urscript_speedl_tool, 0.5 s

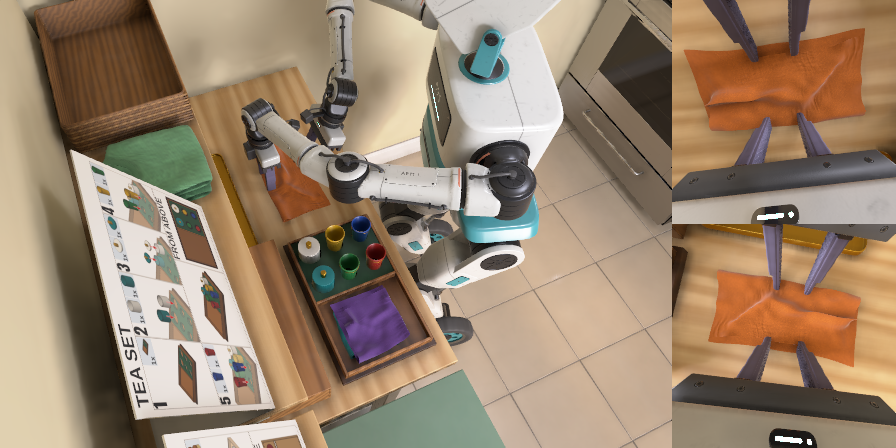R -48 1213 878, -34 93 -15, -41 0 91, 48. L -157 1215 830, 0 100 0, 41 0 -91, 48. Base. Camera 1230, 2 87 49, 100 -3 0

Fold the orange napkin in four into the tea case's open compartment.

speedl(in_tool([-0.003, 0.000, 0.003, 0.00, 0.01, 0.00]), a=5) # right
rq_move(178) # right
speedl(in_tool([0.000, 0.000, 0.005, 0.00, 0.00, 0.00]), a=5) # left
rq_move(159) # left
set_base([0.000, 0.000, 0.000])
